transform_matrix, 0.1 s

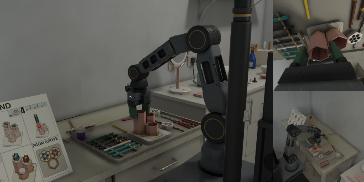R 445 6 112, 0 0 -100, -11 -99 0, 66. Base. Camera -387 956 537, 65 -72 -25, -75 -66 -2
matrix: 0.993 -0.115 0.000 0.445 -0.115 -0.993 -0.003 0.006 0.001 0.003 -1.000 0.112; gripper: 0.066
base: 0.000 0.000 0.000

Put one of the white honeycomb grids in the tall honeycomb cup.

matrix: 0.993 -0.115 0.000 0.445 -0.115 -0.993 -0.003 0.006 0.001 0.003 -1.000 0.122
